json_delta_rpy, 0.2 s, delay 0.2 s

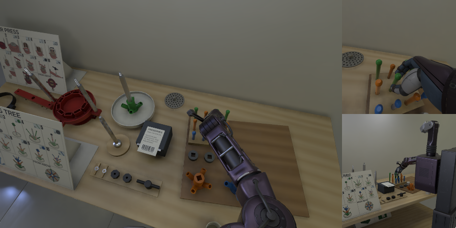R 590 -375 107, 25 28 -93, 75 -67 0, 26, tips 13 20 104, 20 59 105, 5 58 105, -8 34 56, -18 33 51. Base. Camera 189 -282 747, 56 6 -83, 4 -100 -5

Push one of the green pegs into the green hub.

{"arm": {"grip": 0.22, "thumb": {"thumb_x": 0.0, "thumb_y": 2.1, "thumb_z": 0.0}, "index": {"index_x": 0.0, "index_y": -2.0, "index_z": 0.0}, "middle": {"middle_x": 0.0, "middle_y": -2.1, "middle_z": 0.0}}}
